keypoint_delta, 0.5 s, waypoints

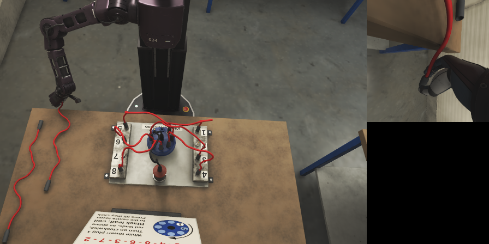R -535 1296 733, -9 86 50, -78 25 -57, 30, tips 13 18 104, 20 61 106, 5 61 106, -8 33 55, -18 33 50. Base. Camera 2069, 7 90 44, 100 -8 0

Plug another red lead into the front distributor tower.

R498504501512497504504503500t500500500i499501500m500500499l500500499 B500500500
